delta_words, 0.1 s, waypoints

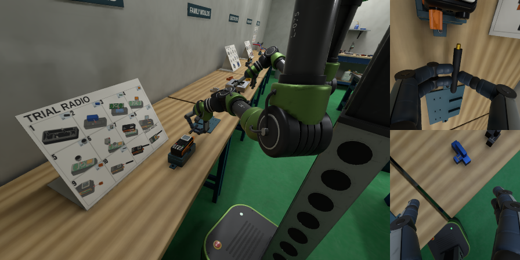R 324 324 1082, -19 88 43, 91 0 40, 126, tips 0 -75 146, 12 74 147, -12 74 147. L 18 423 692, -31 93 18, -84 -35 40, 6, tips 0 12 129, 12 -11 130, -12 -11 130. Base. Camera 478, 3 52 85, 100 -6 0

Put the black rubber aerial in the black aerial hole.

R near 1i500500500m500500500 L left 9 near 15 tipnear 1 tipleft 2 close 6t500495496i500504498m500505498 B500500501
